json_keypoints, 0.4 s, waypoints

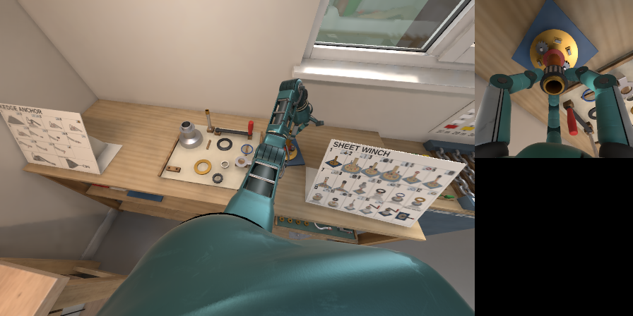R 498 -436 157, -1 -1 -100, 9 100 -1, 37, tips 0 -26 152, 23 13 152, -23 13 153. Base. Camera 97 -24 704, 53 -19 -83, -33 -94 0
{"arm": {"points": [498.5, -435.0, 276.9, 495.3, -463.8, 157.1, 500.1, -407.4, 156.8], "thumb": [0.0, -26.4, 152.4], "index": [23.3, 13.5, 151.9], "middle": [-22.9, 13.2, 152.8]}, "base": [0.0, 0.0, 0.000]}

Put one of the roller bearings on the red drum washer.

{"arm": {"points": [498.7, -435.3, 239.4, 496.2, -456.9, 119.5, 499.8, -415.2, 119.3], "thumb": [0.0, -18.0, 149.4], "index": [13.4, 6.5, 147.1], "middle": [-11.9, 5.2, 148.4]}}
